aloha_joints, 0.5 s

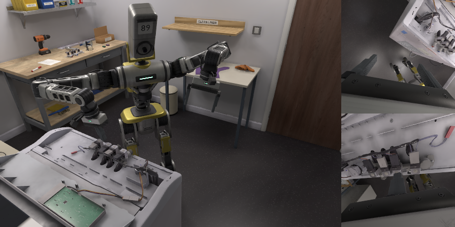R joints 118 75 -109 118 -75 84 -88, 381 -290 103, 8 19 -98, -76 -62 -18, 0. L joints 125 32 -107 78 -53 84 -169, 503 127 238, 7 -28 -96, -53 -82 20, 110. Torso joints 468. Base. Camera 1273 -297 726, -80 30 -52, 36 93 -2
[2.178, 0.563, -1.874, 1.356, -0.932, 1.474, -2.941, 1.00, 2.067, 1.312, -1.900, 2.052, -1.303, 1.460, -1.540, 0.00, 0.468, 0.000, 0.000, 0.000]

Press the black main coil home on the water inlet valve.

[2.181, 0.560, -1.873, 1.353, -0.929, 1.478, -2.940, 1.00, 2.051, 0.965, -1.927, 2.000, -1.311, 1.502, -1.254, 0.00, 0.466, 0.000, 0.000, 0.000]
